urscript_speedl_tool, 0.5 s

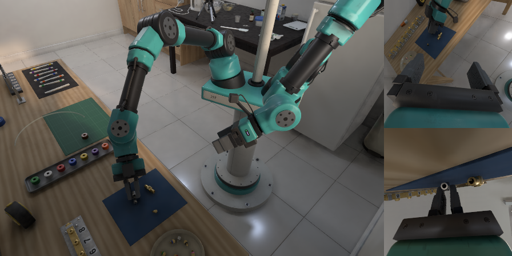R -181 622 400, 22 62 -75, 96 0 27, 13. L 85 489 497, -84 53 -4, 24 45 86, 94. Camera 651, 0 66 75, 100 0 0

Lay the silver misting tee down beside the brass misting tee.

speedl(in_tool([0.004, 0.000, 0.004, 0.00, 0.01, 0.01]), a=5) # right
rq_move(189) # right
speedl(in_tool([0.000, 0.000, 0.000, 0.00, 0.00, 0.00]), a=5) # left
rq_move(1) # left
